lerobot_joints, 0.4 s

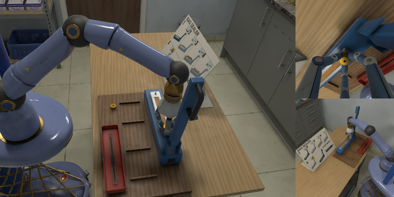R joints -33 45 -39 73 28 71 139, 605 105 107, 0 0 -100, -82 -57 0, 22, tips 0 -19 146, 17 9 147, -18 10 147. Torso joints 456. Base. Camera 619 -518 818, -11 72 -68, 97 21 7
{"j1.pos": -33.1, "j2.pos": 45.1, "j3.pos": -38.7, "j4.pos": 73.2, "j5.pos": 28.1, "j6.pos": 71.2, "j7.pos": 138.9, "grip.pos": 16, "thumb_x.pos": 0.0, "thumb_y.pos": -18.6, "thumb_z.pos": 146.2, "index_x.pos": 16.6, "index_y.pos": 8.7, "index_z.pos": 146.8, "middle_x.pos": -17.5, "middle_y.pos": 10.0, "middle_z.pos": 146.8, "t1.pos": 456.2, "forward.pos": 0.0, "left.pos": 0.0, "turn_left.pos": 0.0}

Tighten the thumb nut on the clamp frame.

{"j1.pos": -29.0, "j2.pos": 42.7, "j3.pos": -30.7, "j4.pos": 73.8, "j5.pos": 21.7, "j6.pos": 69.4, "j7.pos": 105.6, "grip.pos": 20, "thumb_x.pos": 0.0, "thumb_y.pos": -22.4, "thumb_z.pos": 146.3, "index_x.pos": 19.2, "index_y.pos": 10.0, "index_z.pos": 146.6, "middle_x.pos": -20.4, "middle_y.pos": 11.1, "middle_z.pos": 145.7, "t1.pos": 456.2, "forward.pos": 0.1, "left.pos": 0.0, "turn_left.pos": 0.0}
